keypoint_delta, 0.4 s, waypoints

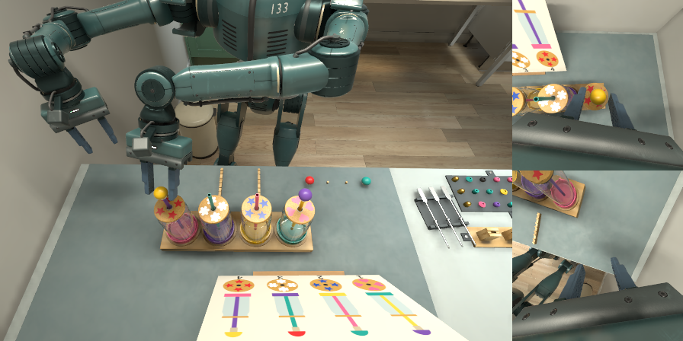R -363 492 385, 10 98 -15, -85 0 -52, 48. L -186 472 248, -13 86 -49, -97 0 26, 42. Base. Camera 726, 2 84 53, 100 -2 0

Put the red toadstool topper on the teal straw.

R500500500 L502476501502500499502500500 B500500500
